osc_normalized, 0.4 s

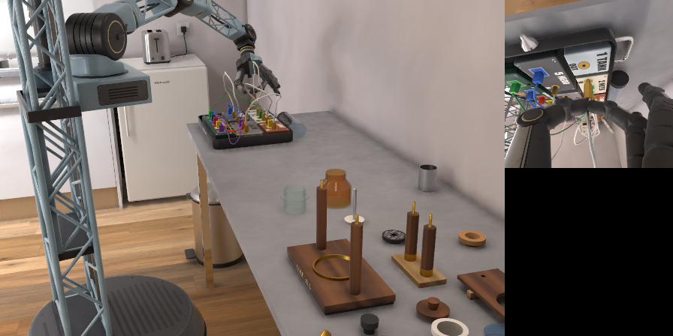R 739 371 130, -17 -65 -74, 92 -37 12, 0, tips 0 -14 159, 30 94 176, 0 8 161, -30 94 177. Base. Camera -250 -1659 599, 40 85 -33, 90 -44 -3

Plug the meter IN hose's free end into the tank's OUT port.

[-0.028, -0.010, -0.062, -0.038, 0.008, 0.035, 0.99, 0.000, -0.006, 0.003, 0.000, 0.014, -0.007, 0.000, 0.000, 0.000, 0.000, 0.012, -0.008, 0.000, 0.000, 0.000]
